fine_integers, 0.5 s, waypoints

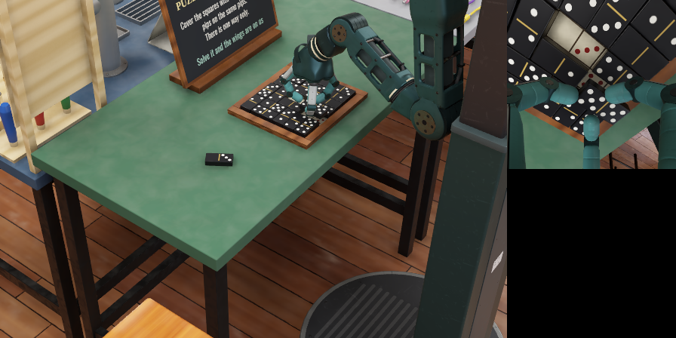R 339 -20 39, 7 1 -100, -99 -13 -7, 34, tips 0 -24 136, 22 12 137, -22 13 137. Base. Camera -542 1294 1168, 48 -60 -64, -78 -62 0
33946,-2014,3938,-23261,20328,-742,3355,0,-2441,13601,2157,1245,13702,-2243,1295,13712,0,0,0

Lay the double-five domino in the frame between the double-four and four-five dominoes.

34136,-2125,2833,-23349,20057,-643,1849,0,-2446,13601,1769,1052,13474,-1893,1066,13514,7,0,7
